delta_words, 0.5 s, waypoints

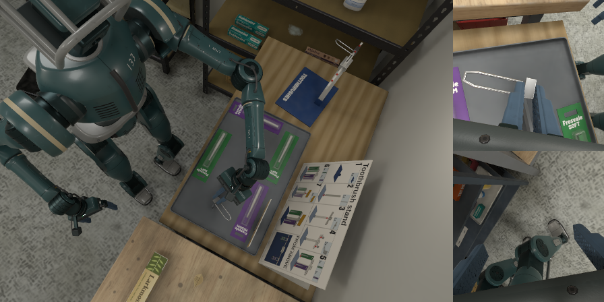R -402 1247 187, 33 94 -1, -88 30 -38, 110. L 45 1042 212, -50 83 -26, -60 -12 79, 12. Base. Camera 2002, 6 94 35, 100 -7 0

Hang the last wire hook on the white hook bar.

R right 0 L right 86 up 53 away 97 tipnear 6 cw 35 tipright 7 close 12
